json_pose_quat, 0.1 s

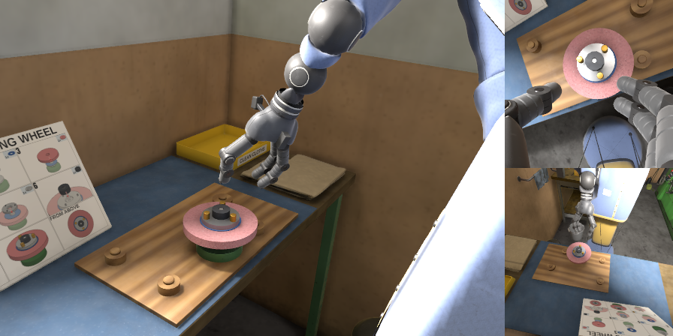R 564 -114 241, 41 8 -91, -29 -93 -22, 70, tips 0 -47 177, 15 45 178, -15 45 178. Base. Camera 55 510 632, 56 -72 -42, -76 -64 7
{"arm": {"position": [0.564, -0.114, 0.241], "rotation": [0.078, -0.963, 0.166, -0.198], "gripper": 0.070, "thumb": [0.000, -0.047, 0.177], "index": [0.015, 0.045, 0.178], "middle": [-0.015, 0.045, 0.178]}, "base": [0.000, 0.000, 0.000]}

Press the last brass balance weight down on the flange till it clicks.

{"arm": {"position": [0.565, -0.121, 0.241], "rotation": [0.077, -0.962, 0.170, -0.198], "gripper": 0.071, "index": [0.015, 0.046, 0.178], "middle": [-0.015, 0.046, 0.178]}}
